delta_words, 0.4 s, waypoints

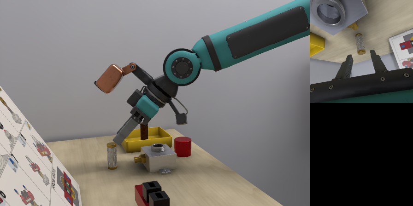R -88 216 701, -66 75 3, -5 0 -100, 45. Camera 301, 0 19 98, 100 2 0

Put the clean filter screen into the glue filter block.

R left 25 down 25 away 2 tipaway 0 open 1
